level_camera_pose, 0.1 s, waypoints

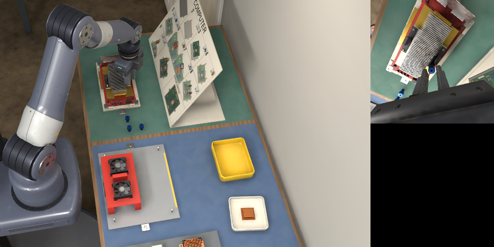R -110 1392 1219, 0 100 -1, 47 1 88, 20. Base. Camera 2269, 5 80 60, 100 -6 0
R472848555500600499547501588020 B500500500

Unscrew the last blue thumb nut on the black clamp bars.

R472848554500600500592500538020
